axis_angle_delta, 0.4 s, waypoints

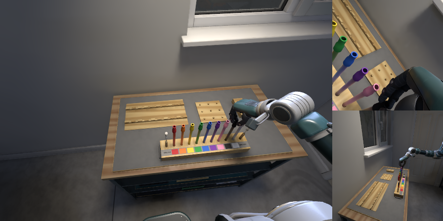R 406 -358 211, 0 -9 -100, 96 28 -3, 4, tips 14 37 124, 24 57 125, 6 54 125, -10 42 56, -22 42 51. Base. Head -10 52. Camera 125 -18 716, 61 -11 -79, -17 -98 0

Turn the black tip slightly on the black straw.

position: 0.1 0.0 -0.2; rotation: -0.42 0.90 0.11 0.1; gripper: 0.9; thumb: 0.0 -0.3 0.0; index: 0.0 0.3 0.0; middle: 0.0 0.3 0.0; ring: 0.0 0.0 0.0; little: 0.0 0.0 0.0
base: 0.0 0.0 0.0
